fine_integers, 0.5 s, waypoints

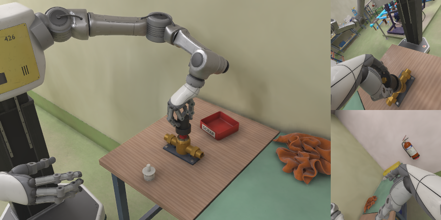R 677 -85 1130, -2 98 -18, 99 4 11, 104, tips 9 -10 133, 25 112 135, 7 113 135, -11 113 131. L 561 422 958, 5 16 -99, 29 94 17, 37, tips 14 -24 134, 26 -77 135, 7 -76 135, -11 -46 60. Base. Camera 1276 -284 1665, -63 55 -55, 67 74 -3
67707,-8511,112970,-12659,-14430,-11801,10370,876,-994,13308,2490,11223,13493,654,11267,13535,-1139,11307,13135,56148,42238,95796,4668,30667,2581,3674,1414,-2356,13400,2592,-7674,13548,689,-7626,13524,-1095,-4628,5979,0,0,0

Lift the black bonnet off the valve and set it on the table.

67739,-8530,112947,-12649,-14427,-11811,10370,877,-993,13308,2491,11221,13493,655,11266,13535,-1140,11305,13136,58195,39648,99259,15520,26231,2337,2170,1516,-5166,12600,2404,-6093,13171,669,-6324,13034,-1096,-4631,5971,-3,2,-1
